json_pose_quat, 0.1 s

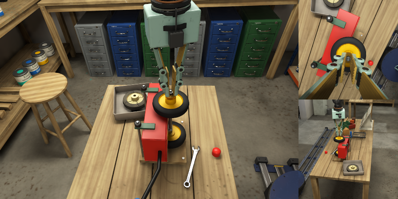R 769 -60 1040, 0 0 -100, -97 -24 0, 12. Base. Camera 764 428 1453, 11 -72 -69, -99 -9 -7
{"arm": {"position": [0.769, -0.060, 1.040], "rotation": [0.001, 0.788, -0.616, -0.001], "gripper": 0.012}, "base": [0.000, 0.000, 0.000]}

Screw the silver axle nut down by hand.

{"arm": {"rotation": [0.001, 0.667, -0.745, -0.001], "gripper": 0.000}}
